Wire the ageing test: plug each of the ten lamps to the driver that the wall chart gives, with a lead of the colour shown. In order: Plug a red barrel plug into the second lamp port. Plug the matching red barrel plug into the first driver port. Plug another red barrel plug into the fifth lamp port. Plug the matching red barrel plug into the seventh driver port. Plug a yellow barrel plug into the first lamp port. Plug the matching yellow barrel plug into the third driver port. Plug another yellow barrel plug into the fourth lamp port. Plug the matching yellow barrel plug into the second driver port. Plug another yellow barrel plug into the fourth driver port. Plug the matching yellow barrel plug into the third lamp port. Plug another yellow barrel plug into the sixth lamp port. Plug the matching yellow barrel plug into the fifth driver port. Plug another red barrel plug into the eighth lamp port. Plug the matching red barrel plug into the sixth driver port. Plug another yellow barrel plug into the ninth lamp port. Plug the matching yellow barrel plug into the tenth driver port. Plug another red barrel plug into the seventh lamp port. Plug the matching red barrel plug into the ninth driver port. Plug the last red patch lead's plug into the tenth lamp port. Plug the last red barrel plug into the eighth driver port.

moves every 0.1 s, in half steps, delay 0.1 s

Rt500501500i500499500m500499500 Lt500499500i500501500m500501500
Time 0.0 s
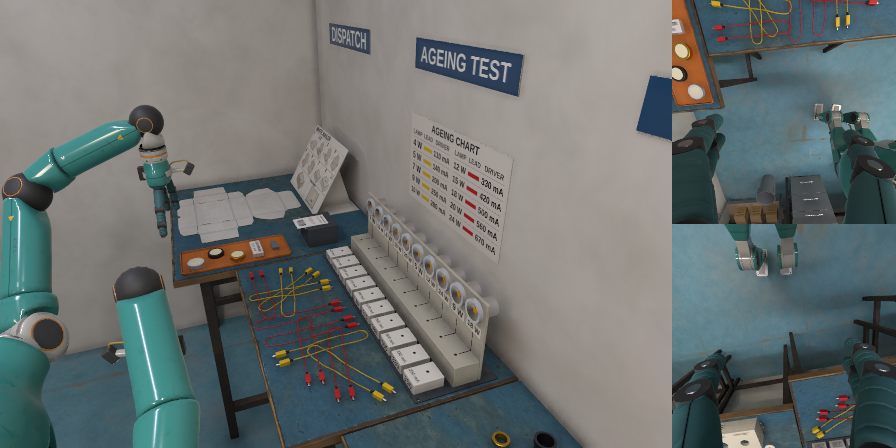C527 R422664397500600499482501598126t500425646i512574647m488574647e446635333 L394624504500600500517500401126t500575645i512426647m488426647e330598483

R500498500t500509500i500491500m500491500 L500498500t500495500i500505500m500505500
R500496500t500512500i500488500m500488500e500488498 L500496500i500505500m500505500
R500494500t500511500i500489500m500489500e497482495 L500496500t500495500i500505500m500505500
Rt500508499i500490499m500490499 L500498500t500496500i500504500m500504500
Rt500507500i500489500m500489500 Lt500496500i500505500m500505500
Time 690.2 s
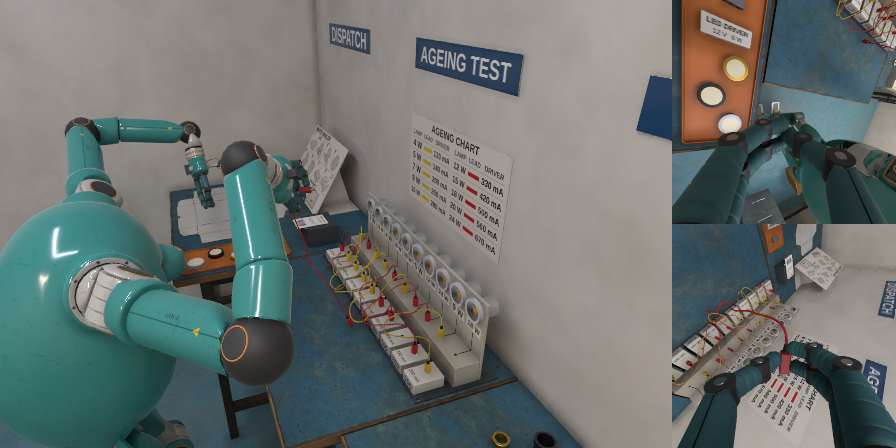C527 R480597472529554579494419558006t500489644i512512646m488512646e473606364 L394652587525586455541449425000t500505644i512497646m488497646e313592582

R500418498515500495500
R500434498509500496500
R500450500
R502464500502500500500
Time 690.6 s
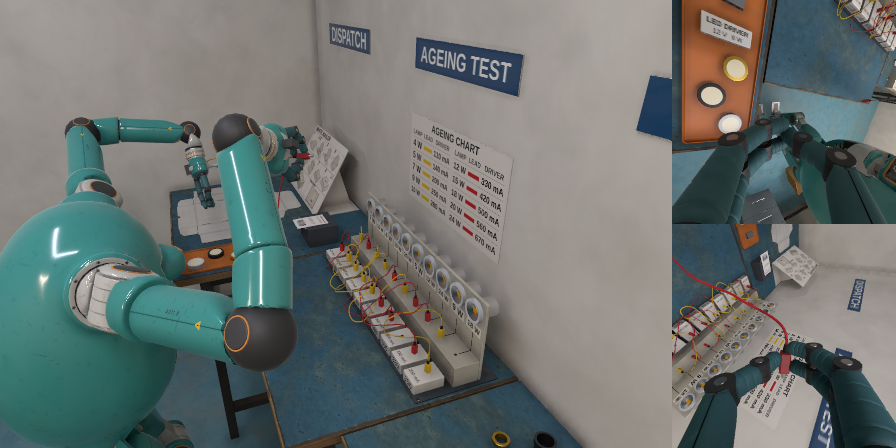C527 R480578472531543585490413548006t500489644i512512646m488512646e474602366 L394652587525586455541449424000t500505644i512497646m488497646e313592582

R502478500
R500488500
R500492500
hold
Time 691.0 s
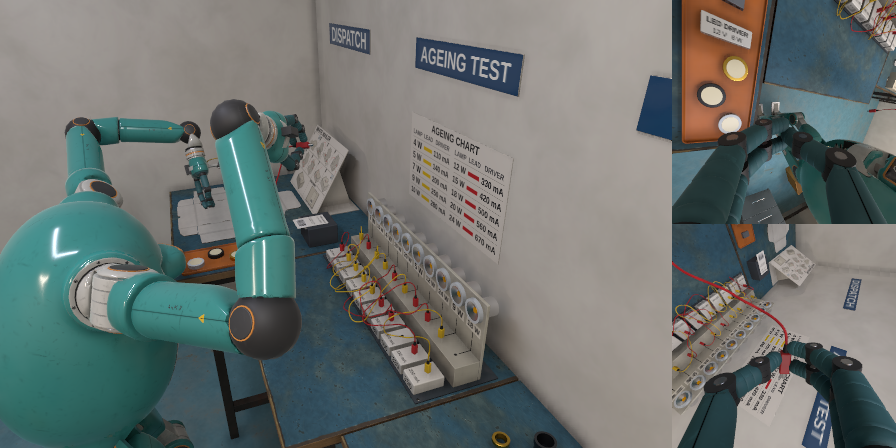C527 R481573472531543585490412547006t500489644i512512646m488512646e475600369 L394652587525586455541449424000t500505644i512497646m488497646e313592582

hold
hold
hold
hold
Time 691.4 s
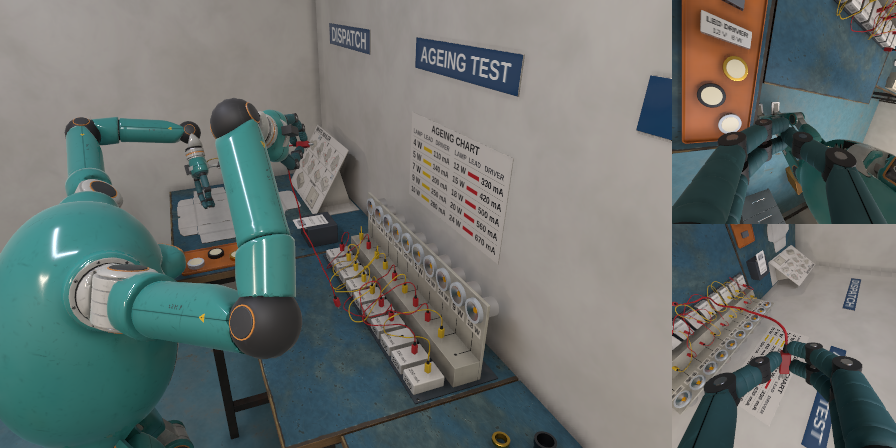C527 R481573472531543585490412547006t500489644i512512646m488512646e475599369 L394652587525586455541449424000t500505644i512497646m488497646e313592582

hold
hold
hold
hold
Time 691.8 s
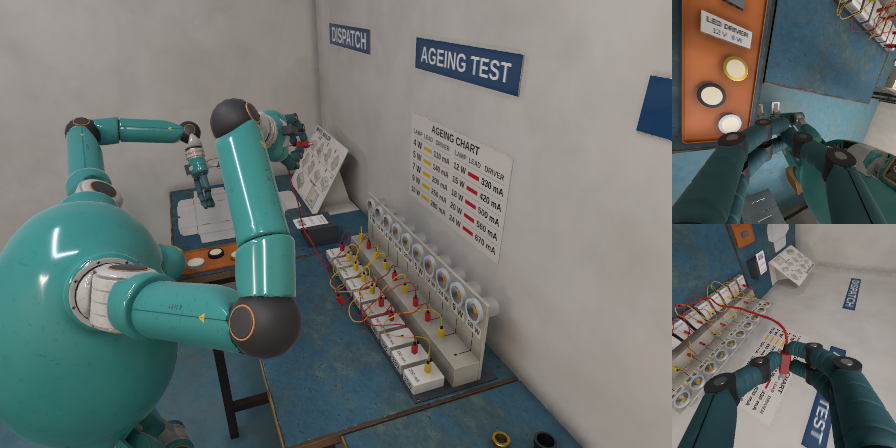C527 R481573472531543585490412547006t500489644i512512646m488512646e475600369 L394652587525586455541449424000t500505644i512497646m488497646e313592582

hold
hold
hold
hold
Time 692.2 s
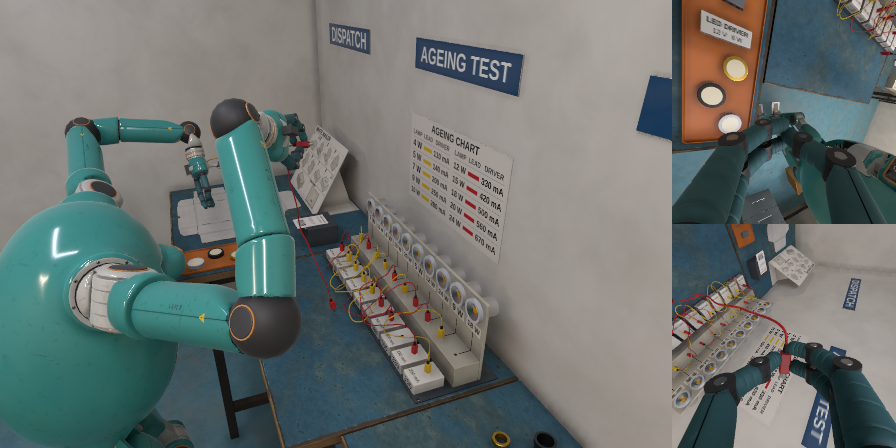C527 R481573472531543585490412547006t500489644i512512646m488512646e475600369 L394652587525586455541449424000t500505644i512497646m488497646e313592582

hold
hold
hold
hold
